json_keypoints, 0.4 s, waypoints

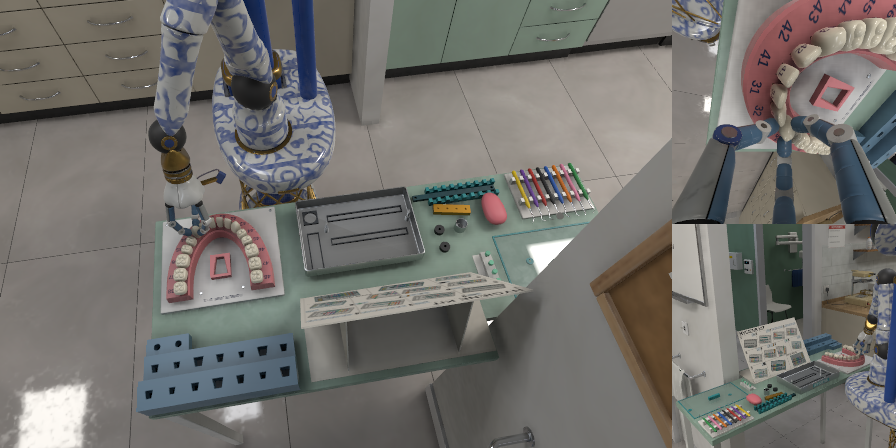R 340 -205 69, 35 -5 -94, 92 -17 35, 15, tips 0 -15 146, 15 8 146, -13 8 146. Base. Camera 936 14 1030, -48 11 -87, 21 98 0
{"arm": {"points": [298.1, -198.7, 181.6, 323.6, -202.0, 63.1, 356.2, -208.1, 75.5], "thumb": [0.0, -14.6, 145.6], "index": [15.4, 8.4, 145.9], "middle": [-12.7, 7.9, 146.1]}, "base": [0.0, 0.0, 0.000]}

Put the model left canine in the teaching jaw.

{"arm": {"points": [298.7, -197.6, 178.9, 330.3, -203.3, 62.8, 349.1, -206.7, 69.9], "thumb": [1.0, -9.5, 144.6], "index": [5.5, 3.4, 140.9], "middle": [-6.7, 4.9, 143.1]}, "base": [0.2, 0.1, 0.000]}
